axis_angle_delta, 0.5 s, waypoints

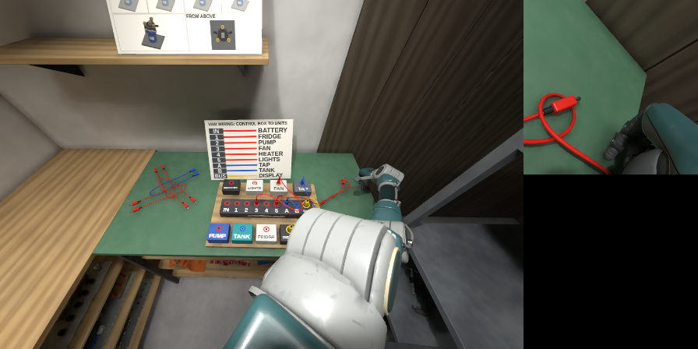R 8 -801 815, -14 -10 -99, 58 -82 0, 9, tips 15 30 124, 16 64 125, 6 44 72, -10 40 64, -21 39 58. Base. Head -54 49. Camera 95 -70 1520, 39 -52 -76, -80 -59 0

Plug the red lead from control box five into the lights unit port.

position: -0.2 0.1 0.4; gripper: 0.2; thumb: 0.0 0.8 -0.2; index: 0.0 -0.5 -0.2; middle: 0.0 0.0 0.1; ring: 0.0 0.1 0.1; little: 0.0 0.0 0.1
base: 0.0 0.0 0.0
